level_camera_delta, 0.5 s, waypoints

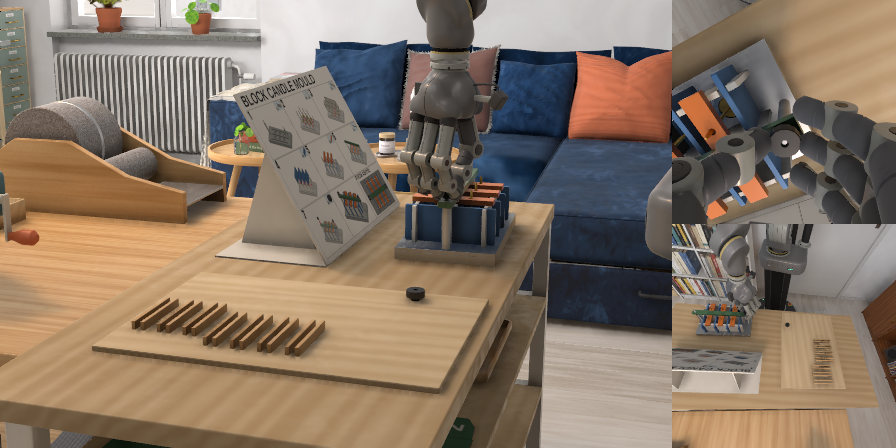R 171 356 1596, 0 100 0, -72 0 -69, 21, tips 0 -22 176, 30 15 177, 0 22 179, -30 17 178. Camera 1264, 0 26 97, 100 1 0

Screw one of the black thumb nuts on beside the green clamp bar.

R499500499500620500484t500506498i500500501m500496499r500500500
